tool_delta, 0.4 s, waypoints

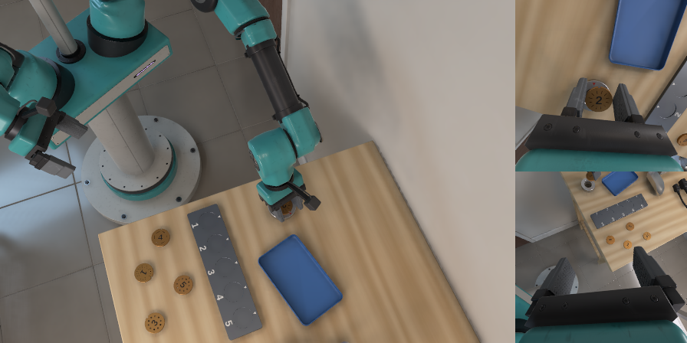R -386 829 426, 70 69 -17, 0 -25 -97, 94. L 49 1047 380, 21 93 -31, -82 0 -57, 44. Camera 1116, -2 91 41, 100 2 0

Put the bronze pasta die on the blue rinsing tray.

R500500500 L570545518498501504490
